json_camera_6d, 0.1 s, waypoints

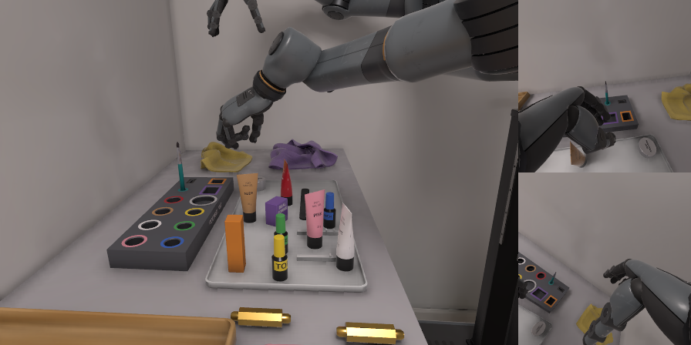R -54 -348 861, 4 95 31, -99 0 14, 96, tips 17 -13 122, 29 106 123, 6 107 125, -18 107 121. L -35 -74 772, 7 67 74, 99 -15 5, 24, tips 17 -26 124, 25 -67 124, 6 -66 125, -13 -40 66. Camera 1108, -4 -95 -31
{"right": {"position": [-0.054, -0.348, 0.861], "rotation": [-0.133, 0.311, -0.941, -0.990, -0.001, 0.140], "gripper": 0.096, "thumb": [0.017, -0.013, 0.122], "index": [0.029, 0.106, 0.123], "middle": [0.006, 0.107, 0.125], "ring": [-0.018, 0.107, 0.121]}, "left": {"position": [-0.035, -0.074, 0.772], "rotation": [-0.144, -0.729, 0.669, 0.987, -0.152, 0.047], "gripper": 0.024, "thumb": [0.017, -0.026, 0.124], "index": [0.025, -0.067, 0.124], "middle": [0.006, -0.066, 0.125], "ring": [-0.013, -0.040, 0.066]}}

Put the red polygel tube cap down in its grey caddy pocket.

{"right": {"position": [-0.053, -0.348, 0.861], "rotation": [-0.134, 0.311, -0.941, -0.990, -0.002, 0.140], "gripper": 0.096, "thumb": [0.017, -0.013, 0.122], "index": [0.029, 0.106, 0.124], "middle": [0.006, 0.107, 0.125], "ring": [-0.018, 0.107, 0.121]}, "left": {"position": [0.044, -0.063, 0.775], "rotation": [-0.116, -0.390, 0.914, 0.992, -0.087, 0.089], "gripper": 0.024, "thumb": [0.017, -0.027, 0.124], "index": [0.025, -0.067, 0.124], "middle": [0.006, -0.066, 0.125], "ring": [-0.013, -0.040, 0.066]}}
